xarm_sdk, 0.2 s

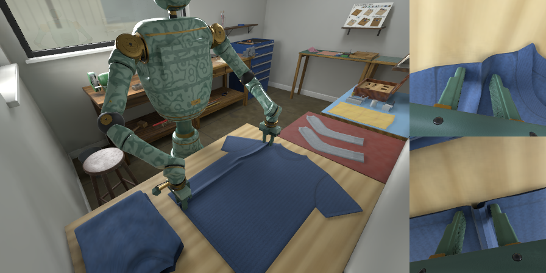R 413 -321 15, 0 1 -100, -100 1 0, 36. L 416 306 14, 0 0 -100, 100 0 0, 35. Base. Camera 872 -544 692, -64 52 -56, 65 75 -5
right.set_servo_cartesian([413.1, -320.8, 14.7, 179.9, 0.5, -90.6])
right.set_gripper_position(278)
left.set_servo_cartesian([415.5, 305.5, 14.2, 179.8, -0.1, 90.1])
left.set_gripper_position(273)
base.move(0.0, 0.0, 0.0)

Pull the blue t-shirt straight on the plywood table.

right.set_servo_cartesian([412.4, -321.1, 11.4, 179.9, 0.4, -90.6])
right.set_gripper_position(254)
left.set_servo_cartesian([414.8, 305.2, 10.9, 180.0, -0.1, 90.1])
